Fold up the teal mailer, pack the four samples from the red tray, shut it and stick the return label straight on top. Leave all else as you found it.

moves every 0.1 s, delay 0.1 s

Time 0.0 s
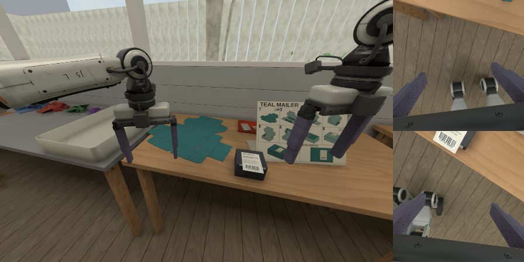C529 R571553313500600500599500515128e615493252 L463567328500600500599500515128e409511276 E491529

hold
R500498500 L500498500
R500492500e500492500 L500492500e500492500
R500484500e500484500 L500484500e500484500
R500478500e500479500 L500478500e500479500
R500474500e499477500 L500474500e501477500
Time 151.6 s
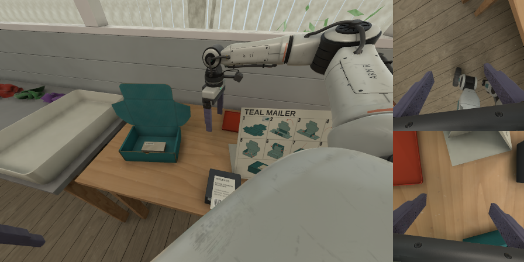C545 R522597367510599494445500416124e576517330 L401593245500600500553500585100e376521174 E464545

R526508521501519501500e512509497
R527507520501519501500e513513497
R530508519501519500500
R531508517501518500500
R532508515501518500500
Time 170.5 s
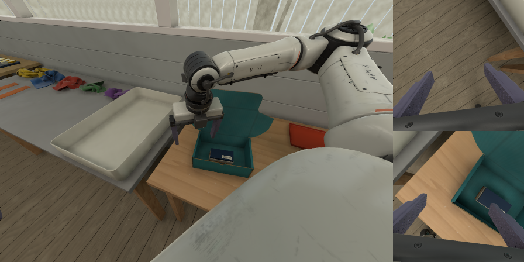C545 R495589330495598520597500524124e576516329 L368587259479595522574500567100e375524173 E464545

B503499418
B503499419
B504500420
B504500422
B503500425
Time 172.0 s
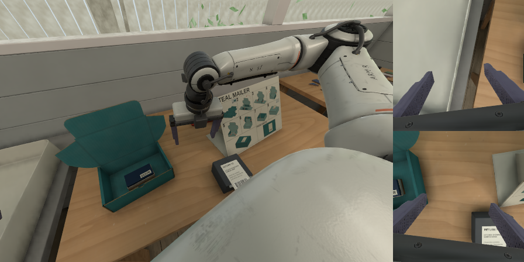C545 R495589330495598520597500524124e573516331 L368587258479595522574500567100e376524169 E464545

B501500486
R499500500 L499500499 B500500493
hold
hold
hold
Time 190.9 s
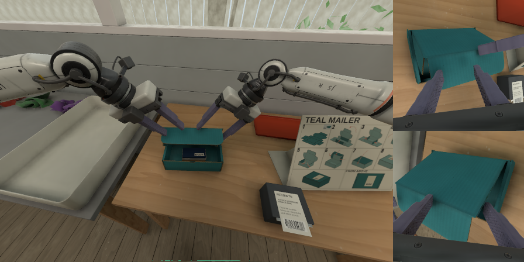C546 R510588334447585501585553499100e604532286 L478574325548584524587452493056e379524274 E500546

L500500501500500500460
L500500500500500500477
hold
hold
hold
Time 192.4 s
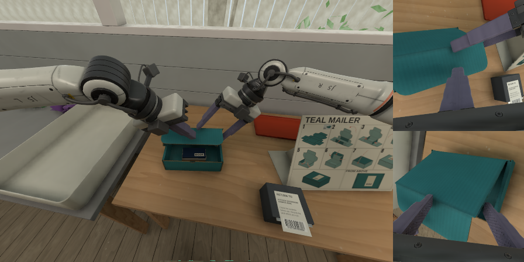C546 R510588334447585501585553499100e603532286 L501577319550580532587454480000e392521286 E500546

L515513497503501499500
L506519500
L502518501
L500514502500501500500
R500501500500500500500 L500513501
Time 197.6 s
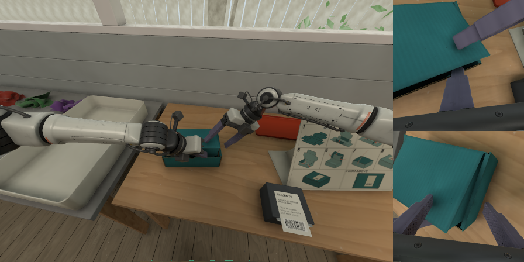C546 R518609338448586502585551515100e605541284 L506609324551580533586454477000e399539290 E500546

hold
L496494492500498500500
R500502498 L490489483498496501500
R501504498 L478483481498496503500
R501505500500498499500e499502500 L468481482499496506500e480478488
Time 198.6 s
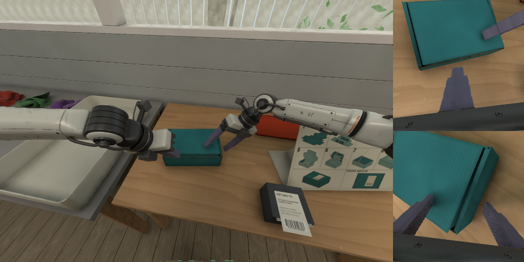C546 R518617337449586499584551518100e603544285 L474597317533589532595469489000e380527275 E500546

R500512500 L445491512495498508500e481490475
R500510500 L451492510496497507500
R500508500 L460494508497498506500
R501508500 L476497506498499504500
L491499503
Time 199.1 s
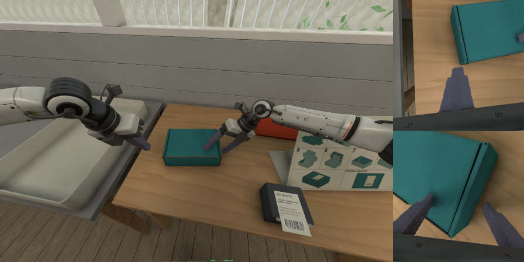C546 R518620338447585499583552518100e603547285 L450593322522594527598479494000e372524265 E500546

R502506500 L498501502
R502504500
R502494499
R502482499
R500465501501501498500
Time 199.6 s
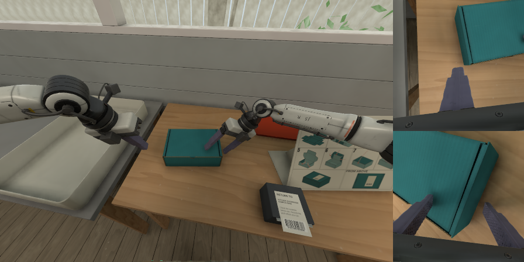C546 R518617337448586499584551518100e604545284 L450593322521594527598480494000e372524265 E500546

R500456501
R500458500
R500466500
R500481500
R500494499
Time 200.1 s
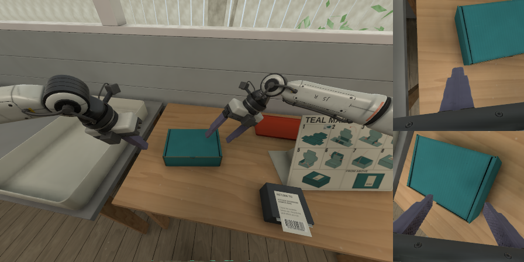C546 R518598337450586500585550518100e605537284 L450593322521594527598480494000e372524265 E500546

hold
hold
hold
B494500493
B484500482
R500499499 B473501469
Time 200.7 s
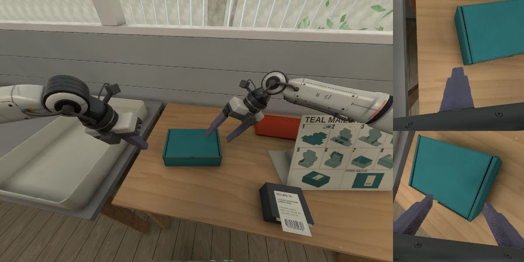C546 R518598337450586499585550518100e606536281 L450594322521594527598480494000e373524264 E500546

R501499498 L501498498 B463501457
L501499499 B454502447
B447503438
R501499499 L501499499 B442504432
B438504428
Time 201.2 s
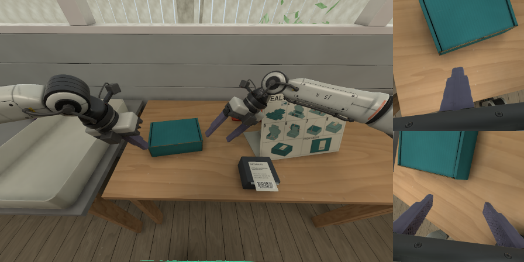C546 R519598337449586500585550518100e605537284 L450593322521594527598480494000e372524265 E500546

B436504426
L500500500 B437505425
B439505428
B443504433
B450503441
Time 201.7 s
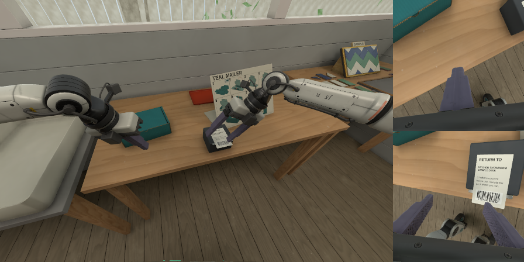C546 R519598337449586500585550518100e607537278 L450593322521594527598480494000e373524265 E500546

B458502450
L499501501 B466501460
R499501501 B476501471
L499500500 B487500484
R498501502 L498501501
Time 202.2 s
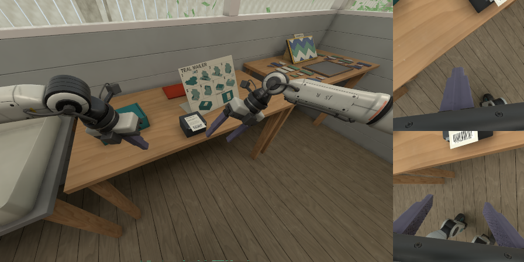C546 R518598337449586500585550518100e606537284 L450593322521594527598480494000e372524266 E500546

R498501502
hold
hold
hold
hold
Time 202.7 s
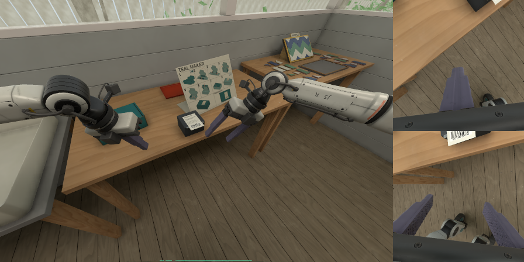C546 R518598337450586500585550518100e605537285 L450593322521594527598480494000e372524265 E500546

hold
R497502505499507502460
R493504510499514504460
R492506512499518505460
R492506513499519505500
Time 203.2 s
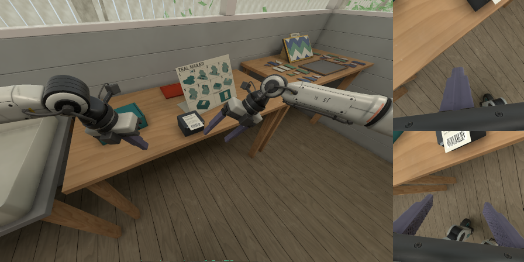C546 R515600342446583509584555499089e606538284 L450593322521594527598480494000e372524265 E500546

R491506512499518506500
R491506512500518506460
R492506513500518506470
R492505513501518505500
R492506512501519505500
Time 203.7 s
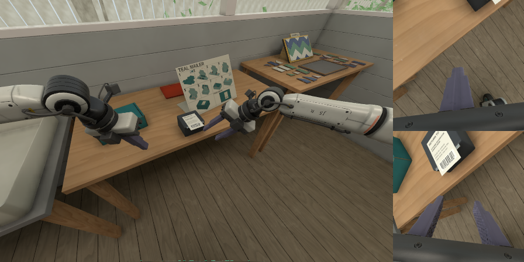C546 R511603348444578527574562474038e607540283 L450593322521594527598480494000e372524265 E500546

R491506513501519505500
R491507512501518505500
R491506512502518505500
R492506513503519505500
R492505513503519505500
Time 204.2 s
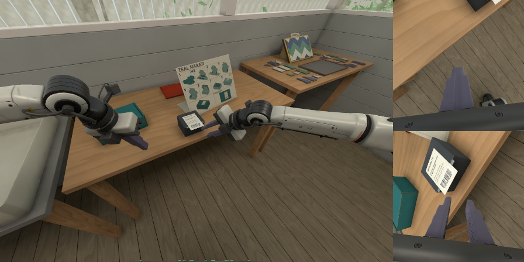C546 R506607355451571550553570452030e604544285 L450593322521594527598480494000e372524265 E500546

R492505513503519505500
R492505513503518505500
R492505513504518504500
R494504512504516503500
R496502507502509502500e490509503
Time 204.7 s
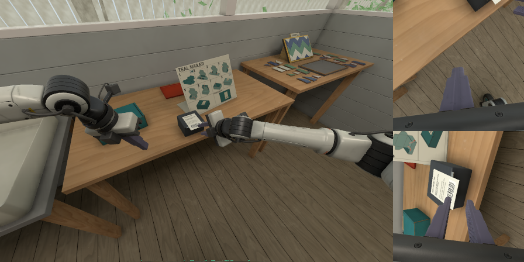C546 R502609362464565567531576443030e595556287 L450593322521594527598480494000e372524265 E500546

R499500502501503501500e497502501
Re500500500
hold
R500501502
R497507508
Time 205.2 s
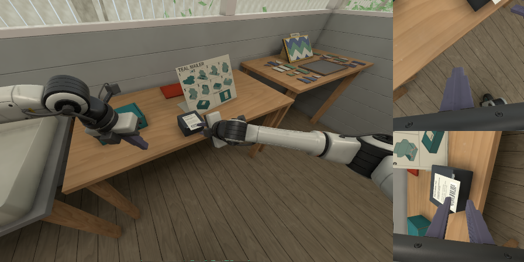C546 R501610363465564568530577443030e594557288 L450593322521594527598480494000e372524265 E500546

R493512514
R492512516
R492508517
R493502515
R493496512
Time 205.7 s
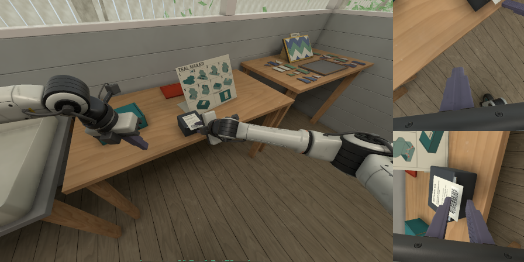C546 R498614371465564568530577443030e587558290 L450593322521594527598480494000e372524265 E500546

R496492508
R498490503
R499492503
hold
hold
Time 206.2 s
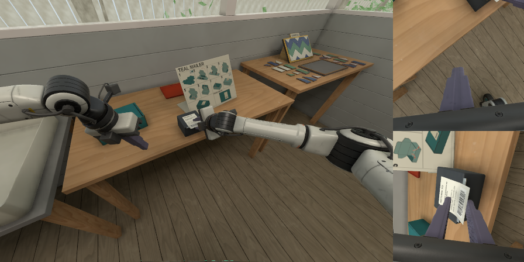C546 R496611372465565568530576443030e586556292 L450593322521594527598480494000e372524265 E500546

R500500501500500500470
hold
hold
hold
R499500503
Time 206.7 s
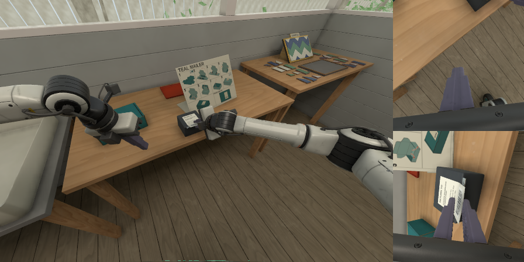C546 R496610373465565568530576443000e586556292 L450593322521594527598480494000e372524265 E500546

hold
hold
R500503500500500500500
hold
hold
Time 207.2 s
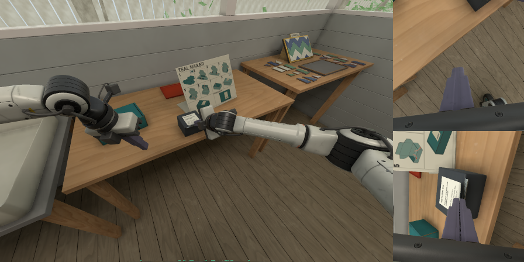C546 R496610373465564568530577443000e586556292 L450593322521594527598480494000e372524265 E500546

R500496500
R499489501
R499481501
R500478500
R501475498
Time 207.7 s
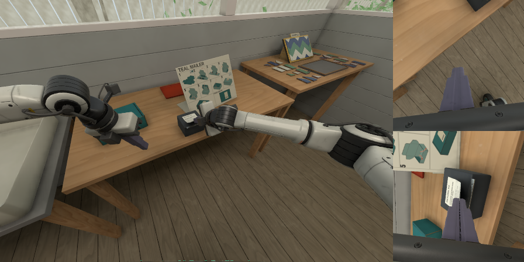C546 R496603373465564568530577443000e586553293 L450593322521594527598480494000e372524265 E500546

R502470497e506481502
R502464496
R503460495
R502465496
R501473499
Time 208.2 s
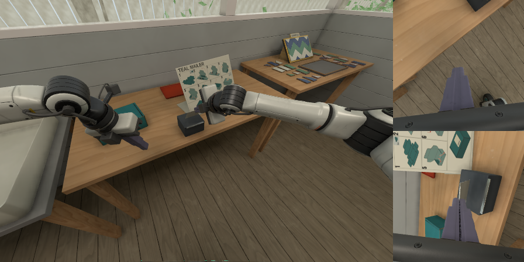C546 R497584371465564568530577443000e589543294 L450594322521594527598480494000e372524265 E500546

R500486500
hold
R500500500
hold
B501500501
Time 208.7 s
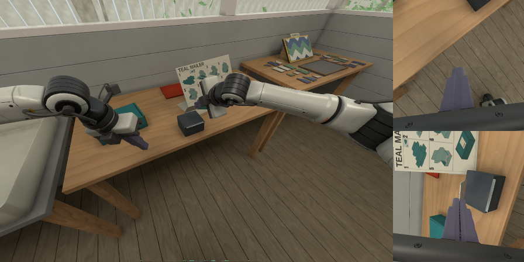C546 R497581371465564568530577443000e589541294 L450594322521594527598480494000e372524265 E500546

B508500509
B521500523
R498502502 B536501539
L498502502 B548502551
B555503560
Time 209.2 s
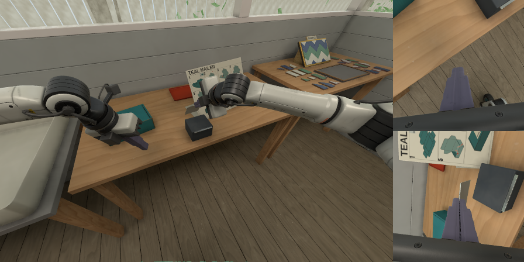C546 R497581371465564568530577443000e589541294 L450593322521594527598480494000e371524265 E500546

R499501500 B558504563
B557503562
B551503555
B541502545
B528501531
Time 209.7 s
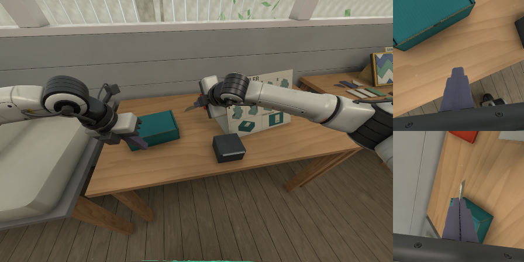C546 R497581371465565568530576443000e589541293 L450594322521594527598480494000e372524264 E500546

R501498498 B513500516
R503498498 L502499499
hold
hold
hold
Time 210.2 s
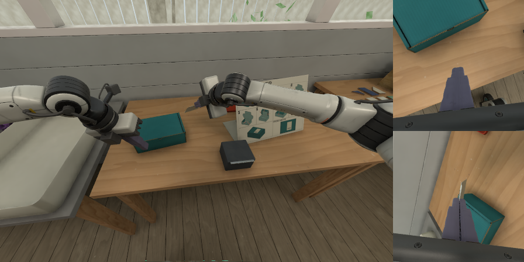C546 R497581371465564568530577443000e589541294 L450594322521594527598480494000e372524265 E500546

hold
hold
R486500499500502500500 L495502513499498498500
R471500499500504500500 L489504527498497497500
R459500498500505500500 L484507537497496495500
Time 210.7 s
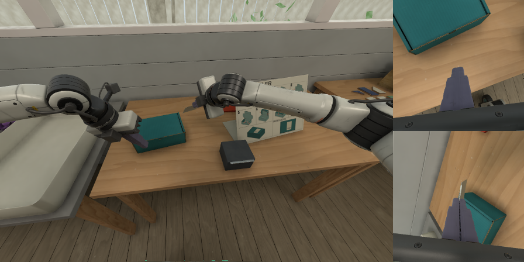C546 R491581371467564569528577442000e583541296 L447594328523594526597477497000e372525266 E500546

R453501498500506500500 L482507543497494494500
R450503498500506500500 L482507546498494494500
R450506498500506500500 L481507546498494494500
R452510499500506500500 L481507546498494494500
R455513499501505500500 L481507546499494494500e515506518
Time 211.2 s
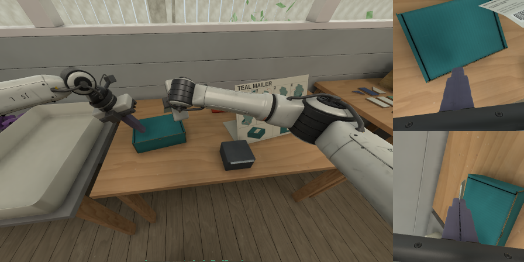C546 R465584370475565572522576439000e554542300 L438598352531592523594466509000e377530273 E500546

R465513500501504500500 L481507547499493494500
R476511501500503501500 L482507545499493494500
R488507501 L485506538499495495500
L489505529499496496500
L494502515
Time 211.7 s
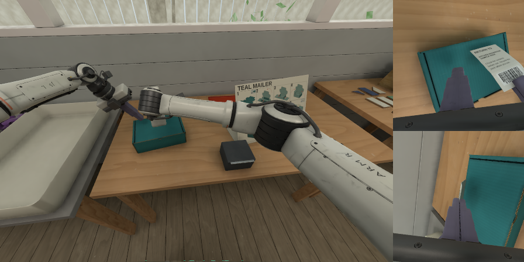C546 R453588370478565573518576438000e540544298 L429602374539589524588457519000e389535284 E500546

L498501505
hold
hold
R500510501
R499519500500499500500
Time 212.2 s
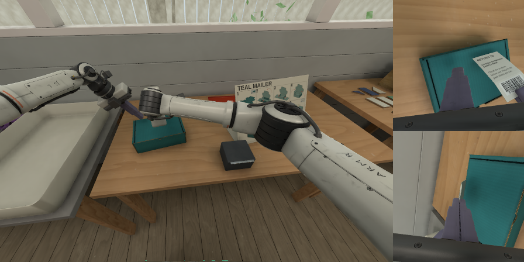C546 R453590370478564573518576438000e540545298 L428602375538589524588457520000e390535285 E500546

R500521496
R503518492 L502500502
R503516490 L514500507
R503516490 L528502512
R503517492 L540504517500499500500
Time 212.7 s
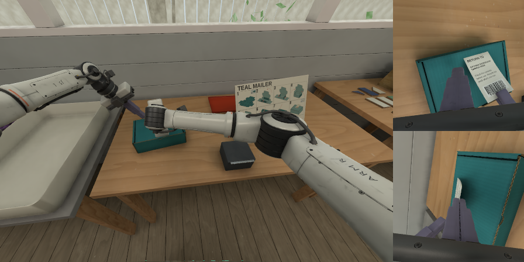C546 R454600366477564573519576438000e542550298 L434603378539589524588457520000e395536288 E500546

R502517493e502503500 L543505520
R502518495e500497501 L536506517
R501517497 L525508511
R500511498 L513514506
L505519503
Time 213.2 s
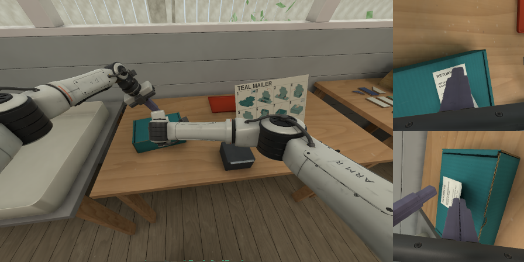C546 R455609363477564573519577438000e542552297 L451608386538589524588457521000e410539296 E500546

R500501500 L501518501
L500514500
hold
L499506500
hold
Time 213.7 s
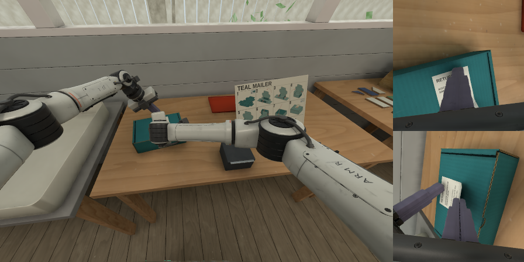C546 R455609364477564573519577439000e542552298 L451612386539589525587456521000e412541296 E500546

hold
R500501500500500500512
hold
hold
hold
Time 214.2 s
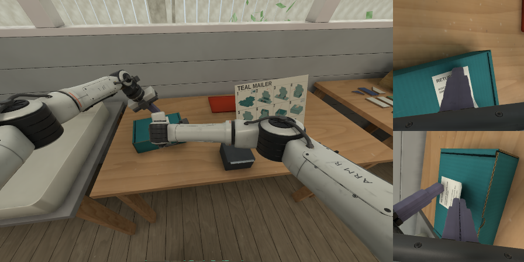C546 R455609364477564573519577439012e542552297 L451612386539589525587456521000e412541296 E500546

hold
hold
R500500496
R503499492
R506499488
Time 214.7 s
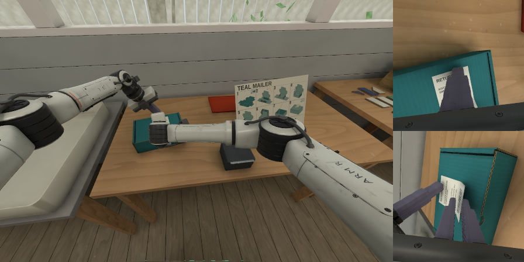C546 R455609362477564573519577439012e543552298 L451612386539589525587456521000e412541296 E500546

R509498487
R515498492
R526499503
R534500512
R537501517
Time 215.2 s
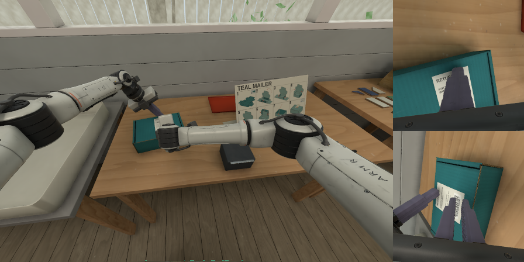C546 R467608360477564573519577439012e555551299 L451612386539589525587456521000e412541296 E500546

R531504516
R520509513
R509514508
R503517505
R501514502
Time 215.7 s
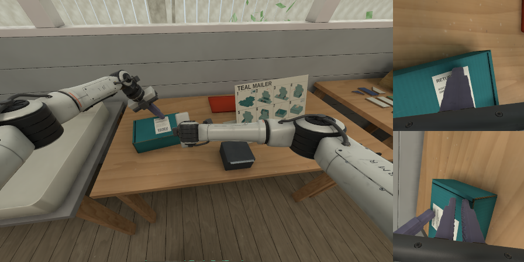C546 R476611366477563574519577439011e563552299 L451612387538589526587456521000e412541297 E500546

R502514500
hold
hold
R501515500 L502506495
R501517500 L503506490
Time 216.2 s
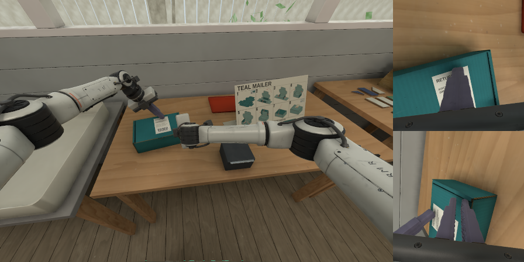C546 R476612366476562574518578440010e563553299 L451612387538589526587456521000e411541296 E500546

L505507483
R502517501 L507507479
L508507476e479493492
L508507476
R501517501 L508507476
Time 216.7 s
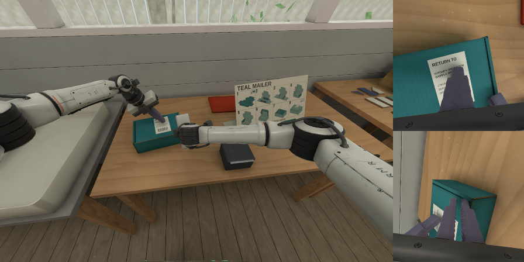C546 R476611366476562575519578441010e563553299 L454612377538589527588456520000e399538292 E500546

L508507475
L508507476
L508507477
L506507482
L504507487
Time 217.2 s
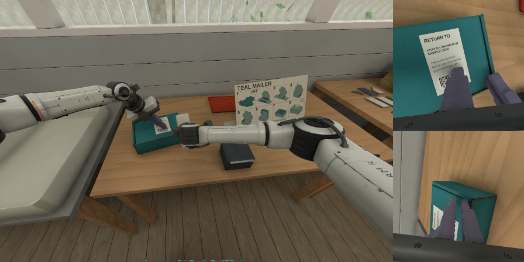C546 R476611367476562575519578441010e563553299 L457612367538589527588456520000e392536288 E500546

L503507492
hold
hold
hold
L503507494
L504508492
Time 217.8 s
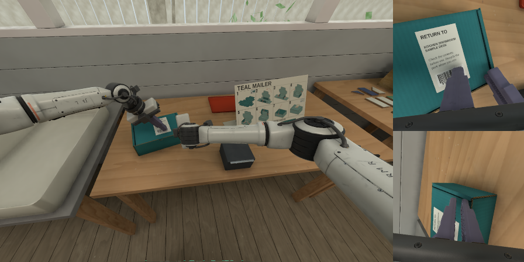C546 R476611366476562575519578441010e563553299 L458612365538589527588456520000e391536287 E500546

hold
R501516500 L502506495
R501507500 L502497497
R501496500 L501489498
R501485500 L500487502
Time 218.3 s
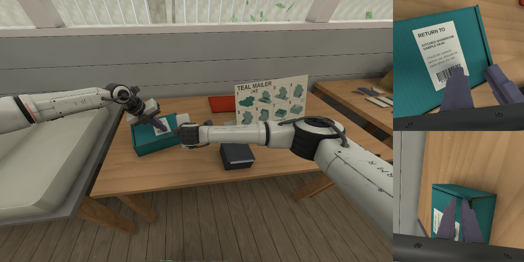C546 R476611366476563574519578440011e564552299 L458611363538589525588457521000e391534286 E500546

R500477500 L500492500
R500484500 L500497500
hold
hold
hold
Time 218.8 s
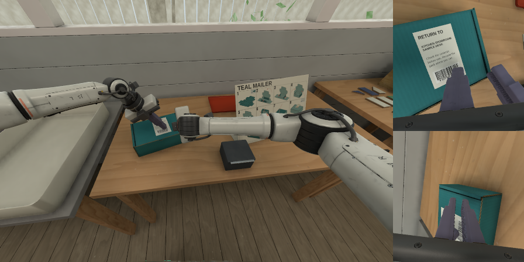C546 R477604366477564573519577439012e564548299 L458608363538589525588457521000e391533285 E500546

hold
hold
hold
R499501499 L500501499
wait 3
R514493505500499500540 L486495494500498502540
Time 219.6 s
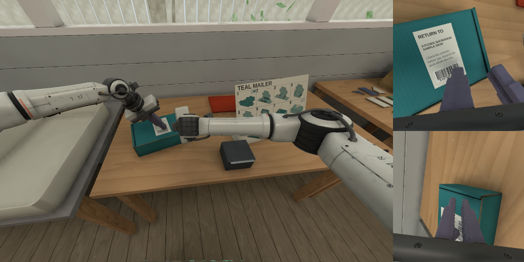C546 R477604365477564573519577439012e564549299 L458608363538589525588457521000e390534285 E500546

R528486510500498500540 L471489488499496504540
R539480514500497500540 L459484483498495505540
R544479515500496500540 L454483480498495506540
R546477516500497500540e542479490 L451482477497496506540e475485473
R543478514500497500531 L452481474497497507539
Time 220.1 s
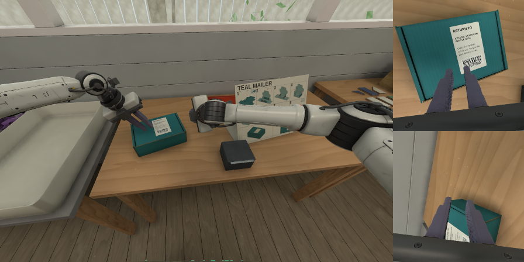C546 R499593373473564572522577440059e584541296 L434599352526593525589467530051e378527273 E500546

R530485510 L454479473497498508500
R517492506500499500500 L456480472496499508500
R507497503 L462483476496499506500
L471488482497499505500
L484493490
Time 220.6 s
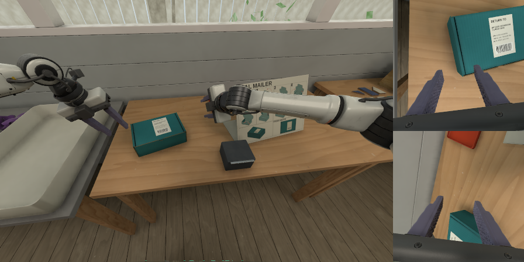C546 R506589376472564571523577441060e592537293 L414590339515597521592479534060e369524260 E500546

hold
hold
hold
R500500500
hold
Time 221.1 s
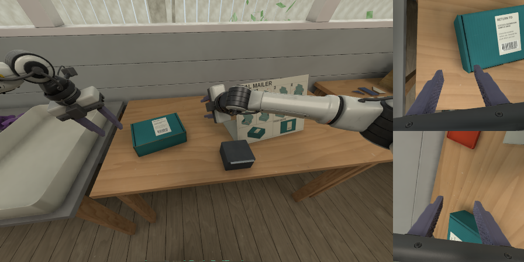C546 R506590376472564571523577440060e592537293 L414590339515597520592479534060e368524259 E500546

hold
hold
hold
hold
hold
